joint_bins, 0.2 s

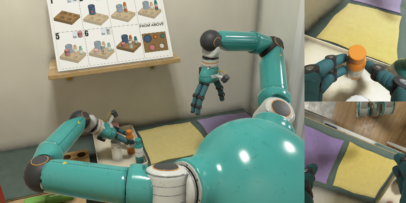R joints 152 85 -73 129 134 -101 -8, 323 -184 223, 0 0 -100, 0 100 0, 126, tips 0 -75 146, 12 74 147, -12 74 147. L joints 106 68 -69 95 -48 56 -147, 544 42 72, -8 -77 -63, -100 9 1, 27, tips 0 24 146, 12 -21 147, -12 -20 147. Torso joints 320. Base. Camera -331 599 703, 71 -56 -42, -64 -77 -6

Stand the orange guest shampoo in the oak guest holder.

128 128 128 128 128 128 128 255 128 128 128 128 128 128 128 128 128 128 128 128 128 128 128 128 21 128 125 127 128 131 127 128 131 127 128 128 128 128
